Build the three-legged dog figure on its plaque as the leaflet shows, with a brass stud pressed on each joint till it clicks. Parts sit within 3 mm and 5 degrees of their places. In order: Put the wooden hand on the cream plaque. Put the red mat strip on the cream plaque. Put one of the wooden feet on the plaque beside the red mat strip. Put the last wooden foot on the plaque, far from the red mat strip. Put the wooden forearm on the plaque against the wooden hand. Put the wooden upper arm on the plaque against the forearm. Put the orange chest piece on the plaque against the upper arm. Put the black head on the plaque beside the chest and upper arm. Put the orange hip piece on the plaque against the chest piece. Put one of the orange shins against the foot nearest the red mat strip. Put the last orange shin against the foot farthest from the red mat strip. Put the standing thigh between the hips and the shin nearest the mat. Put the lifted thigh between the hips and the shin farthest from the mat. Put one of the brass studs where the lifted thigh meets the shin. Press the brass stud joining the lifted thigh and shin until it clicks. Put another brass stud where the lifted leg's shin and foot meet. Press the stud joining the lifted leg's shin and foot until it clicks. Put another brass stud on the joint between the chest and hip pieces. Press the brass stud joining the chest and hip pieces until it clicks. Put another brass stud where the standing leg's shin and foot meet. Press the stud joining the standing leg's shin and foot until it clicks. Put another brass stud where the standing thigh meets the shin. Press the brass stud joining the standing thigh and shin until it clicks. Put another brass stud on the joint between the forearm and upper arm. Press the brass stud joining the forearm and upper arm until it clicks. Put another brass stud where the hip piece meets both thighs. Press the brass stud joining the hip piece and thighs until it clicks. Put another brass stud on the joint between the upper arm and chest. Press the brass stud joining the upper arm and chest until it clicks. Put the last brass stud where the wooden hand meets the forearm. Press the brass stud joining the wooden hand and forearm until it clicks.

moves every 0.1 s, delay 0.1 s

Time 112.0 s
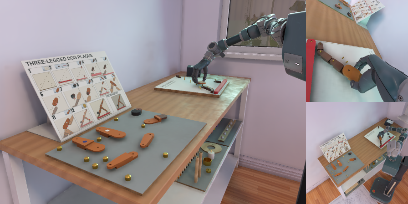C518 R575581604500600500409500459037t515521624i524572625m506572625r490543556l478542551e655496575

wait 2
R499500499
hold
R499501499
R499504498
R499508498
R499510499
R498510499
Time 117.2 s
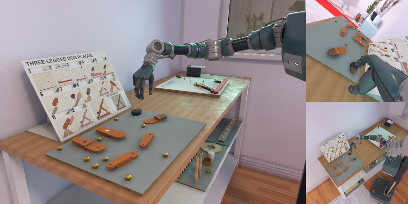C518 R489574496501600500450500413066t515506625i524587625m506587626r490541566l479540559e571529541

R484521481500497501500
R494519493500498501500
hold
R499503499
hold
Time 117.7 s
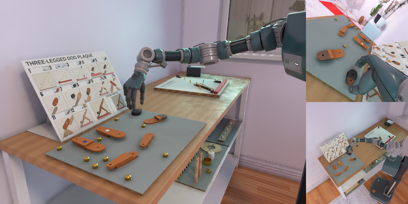C518 R483581489500600500454500411066t515506625i524587625m506587626r490541566l479540559e568531534

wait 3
R499502500
hold
hold
R499502499
hold
R499503499
R499508500
R499515500501501499500
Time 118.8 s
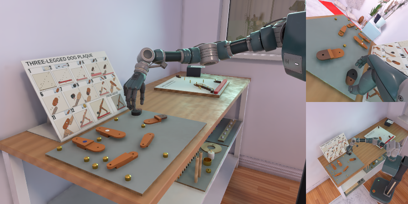C518 R483583489500600500454500411066t515506625i524587625m506587626r490541566l479540559e568532534

R499518500
R499516499
R499510500
hold
hold
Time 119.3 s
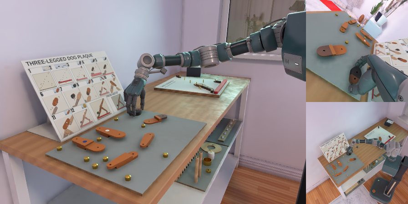C518 R483588489500600500453501412066t515506625i524587625m506587626r490541566l479540559e568534533

hold
Rt500505500i500495500m500495500
hold
Ri500495500m500495500
Rt500504500i500495500m500495500
Rt500504500i500495500m500494500
Rt500499500i500499500m500499500
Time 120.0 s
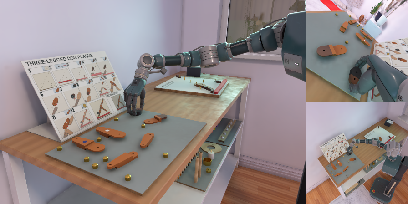C518 R483588489500600500453501412056t515511625i524581626m506581626r490541566l479540559e568534533

Rt500508500i500497500m500497499r500500499
Rt501518498i499493499m500493498r500500497l500500497
Rt501525496i499489499m500489497
Rr500500497
R499494499t502524496i499487498m500487497r500500497l501500498e502495506
R499483499r500500497l501501498e502490509
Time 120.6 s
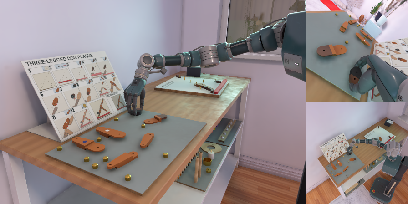C518 R483588489500600500453501412052t515513624i524580626m506580625r490541563l479540556e568534533

R505472506500498500500r500500497l500501498e506487517
R516467518500495500500r500500497l500500498e516487529
R528470532500493500500l500500498
R537480542500491500500r500501497l500501498
R543492547500491500500
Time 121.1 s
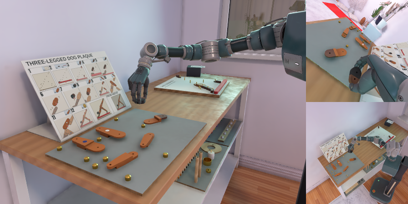C518 R491574498500600501459500409052t515513625i524579625m506580625r490540559l479540553e576528547

R545498549499491500500
R546501549500491499500r499501499l500501499e545497537
R546502550500490499500e544494533
R546502550500490499500e546491530
R546502550500491499500
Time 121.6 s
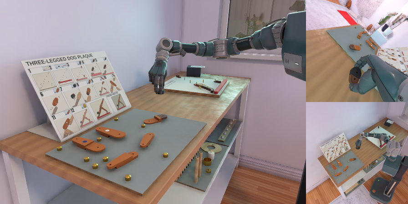C518 R515573523499600500475500403052t515513625i524579625m506580625r490542556l478542551e597526564

R545501549500491499500
R545502549500490499500
R545502550500490499500
R546502550500491499500
R546501550500491500500
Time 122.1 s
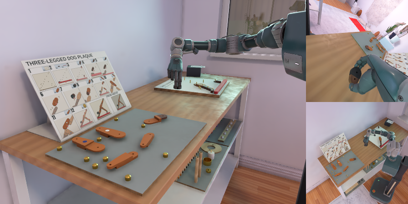C518 R538573549499600500491500400052t515513625i524579625m506580625r490542556l478542551e618521573

R545501550500491500500
R545502549500491499500
R545503548500491499500
R542505546501491499500
R538507542501492499500
